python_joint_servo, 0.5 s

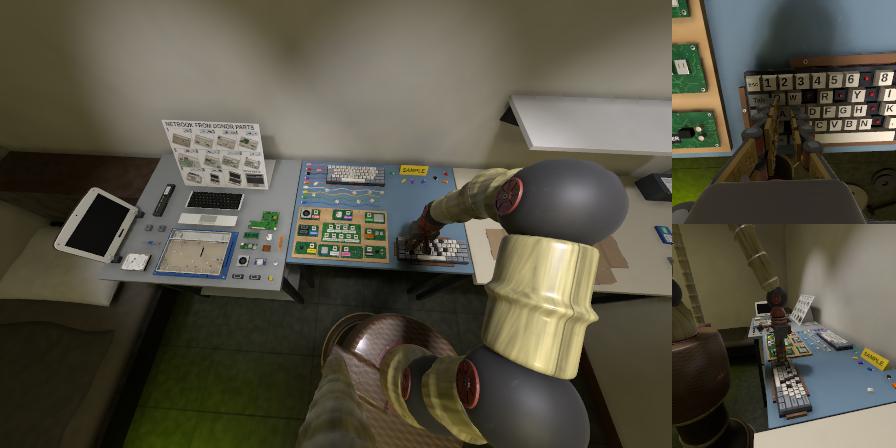R joints -13 9 46 101 0 23 -11, 470 100 50, 0 0 -100, 40 -92 0, 14. Torso joints 249. Base. Camera 33 222 919, 40 21 -89, 46 -89 0
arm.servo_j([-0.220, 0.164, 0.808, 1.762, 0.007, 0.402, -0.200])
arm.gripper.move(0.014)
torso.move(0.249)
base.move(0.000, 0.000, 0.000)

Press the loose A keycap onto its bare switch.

arm.servo_j([-0.220, 0.165, 0.807, 1.761, 0.006, 0.405, -0.198])
arm.gripper.move(0.029)
